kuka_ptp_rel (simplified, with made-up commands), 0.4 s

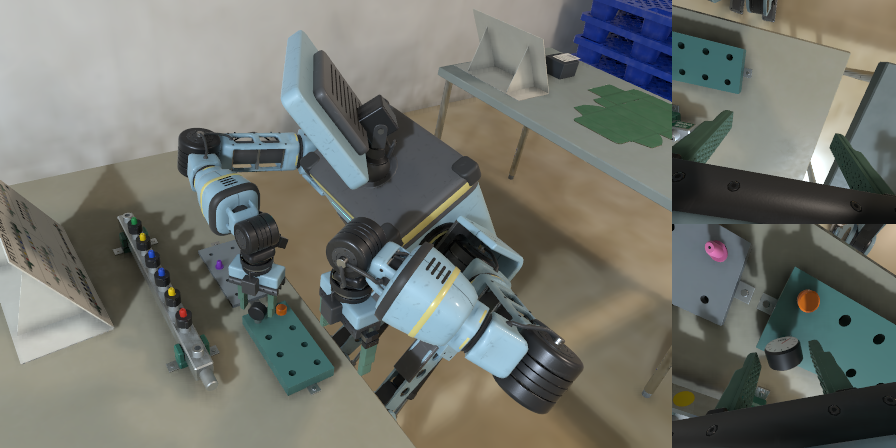R joints 129 17 -94 114 -84 86 -125, 399 -15 72, -1 0 -100, -65 76 1, 55. L joints 158 63 -92 121 120 -107 62, 382 290 257, 0 1 -100, 0 100 1, 110. Torso joints 329. Base. Camera 783 802 994, -46 -65 -60, -85 52 8

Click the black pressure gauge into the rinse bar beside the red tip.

R: PTP_REL {A1 -1.26, A2 -0.10, A3 -1.07, A4 0.04, A5 -1.68, A6 -0.86, A7 0.16}
